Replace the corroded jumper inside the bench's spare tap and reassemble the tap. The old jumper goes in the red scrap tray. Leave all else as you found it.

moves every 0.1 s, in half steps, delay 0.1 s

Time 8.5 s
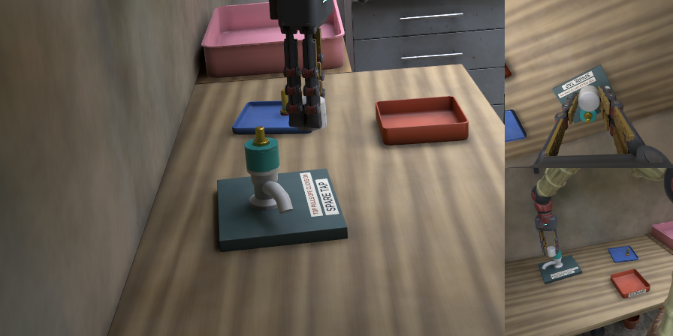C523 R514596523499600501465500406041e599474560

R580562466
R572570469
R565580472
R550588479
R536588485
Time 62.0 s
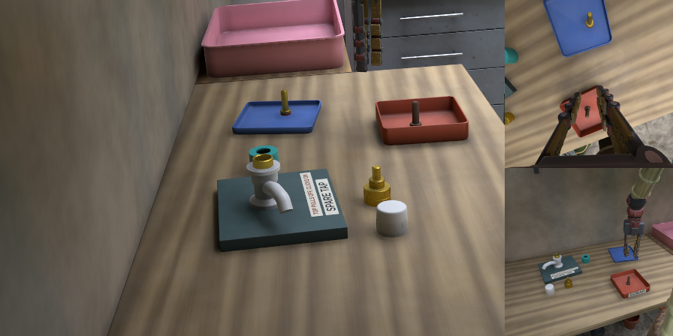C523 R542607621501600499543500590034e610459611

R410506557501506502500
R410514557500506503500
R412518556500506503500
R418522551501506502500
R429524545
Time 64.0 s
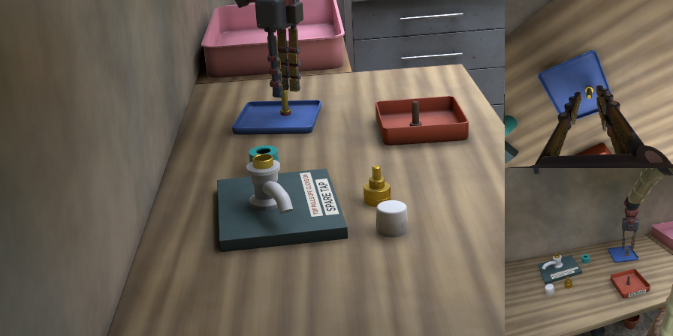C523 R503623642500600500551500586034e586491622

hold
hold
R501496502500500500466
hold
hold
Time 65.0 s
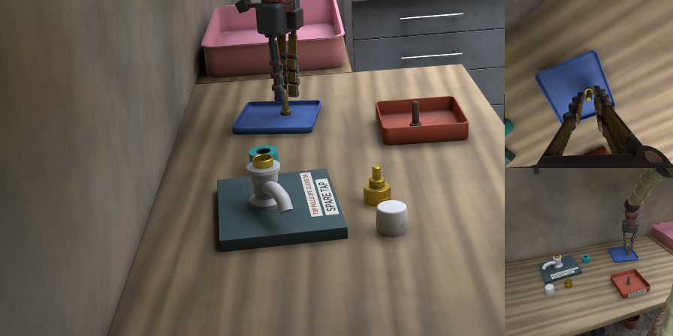C523 R502626642500600500551500586017e585492622

hold
hold
hold
hold
hold
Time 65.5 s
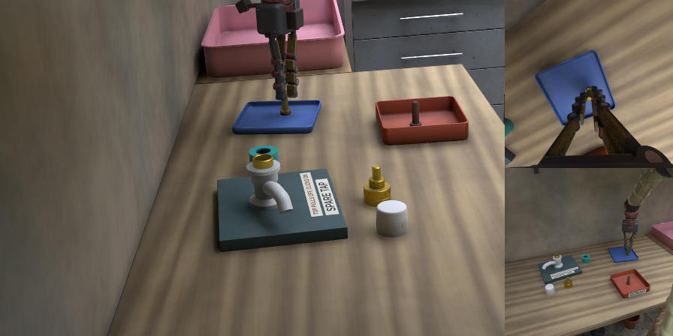C523 R502626642500600500551500586010e585492622

hold
R503480500
R503462498
R501436482
R499422460
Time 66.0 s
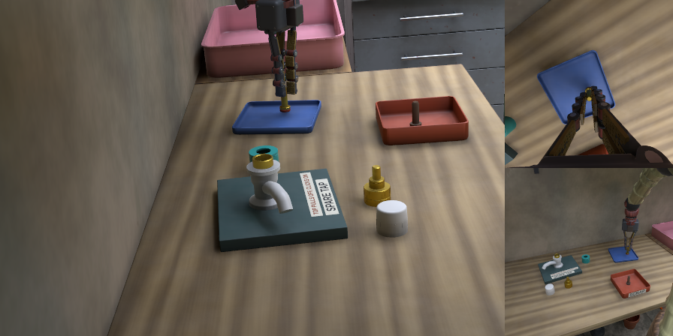C523 R502623642499600500551500586009e586490622

R496420432
R495434412
R493448399
R492458395
R492466392
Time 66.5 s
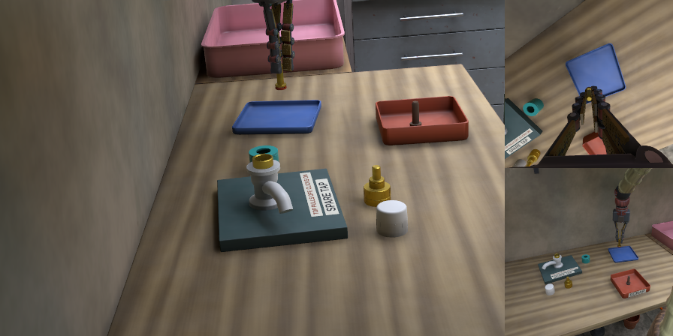C523 R501606624499600501551500586009e590479611

R494470391497500500500
R493474389
R493476389
R493482389
R491484388
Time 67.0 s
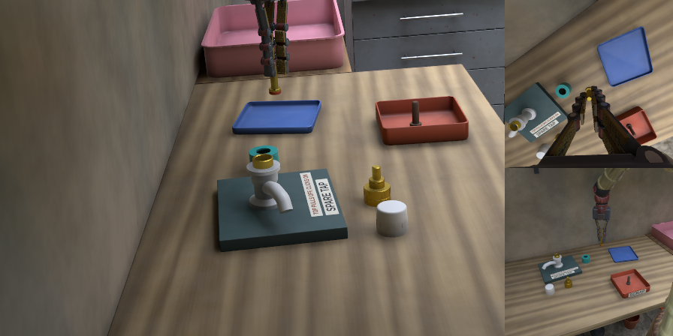C523 R499600598500600500551500586009e590476597

R494488388
R494490388
R494494388
R491494388
R491496388
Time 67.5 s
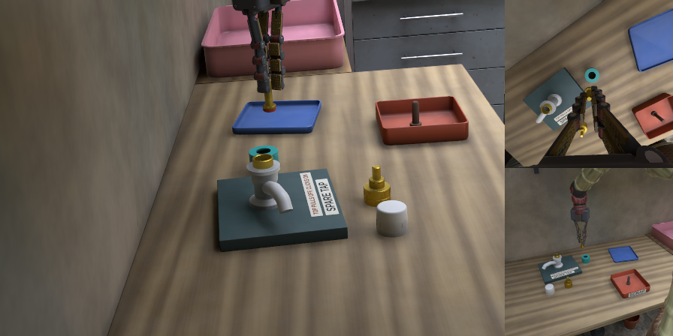C523 R496598567500600501551500586009e589479582

R493498389
R495502395
R496504404
R498508428
R498508456
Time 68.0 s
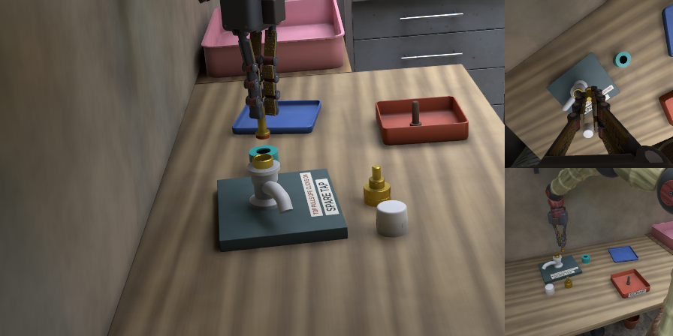C523 R493599539500600501551499586009e587488568

R501504482
hold
hold
hold
hold
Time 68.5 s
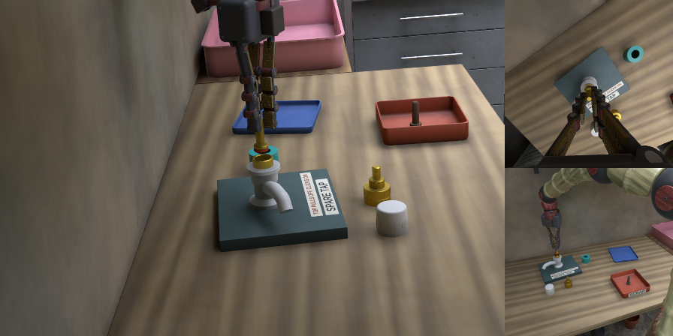C523 R492600533500600500551500586009e586491565

hold
R503504500
R506512501
R506520501
R504524502
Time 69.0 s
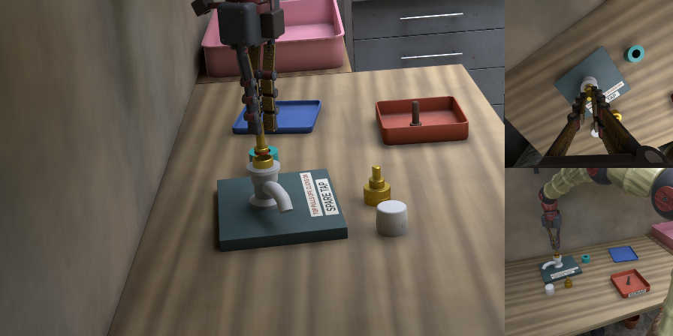C523 R493602532500600500551500586009e586492565

R504528502
R504530502
R504524502
R501516502
hold
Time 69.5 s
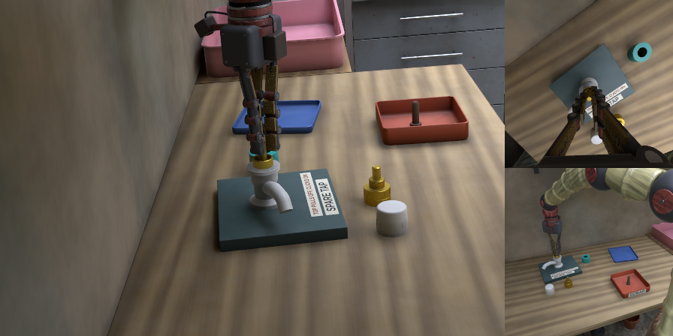C523 R493610532500600500551500586009e585496564

R504500502
hold
hold
R504500502500500500521
hold
hold
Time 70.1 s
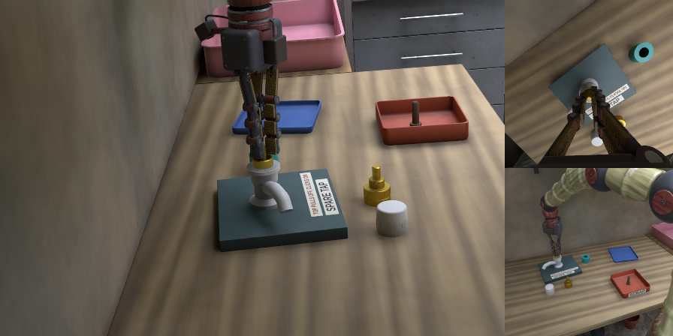C523 R492611532499600500551500586009e584497564

hold
hold
hold
hold
hold
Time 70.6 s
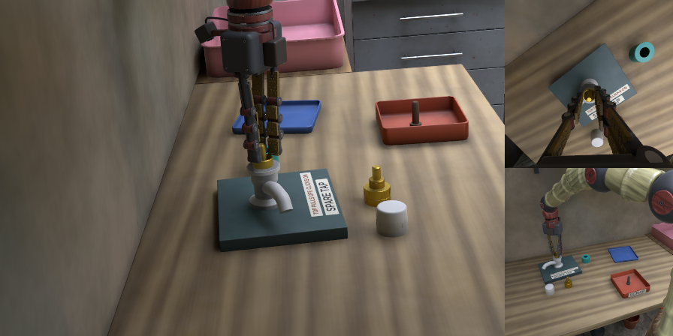C523 R492611532499600500551500586025e584497564

hold
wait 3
R504482502500494500531
R507464502500488500500
R514438502500482500500
R531428504500476500500
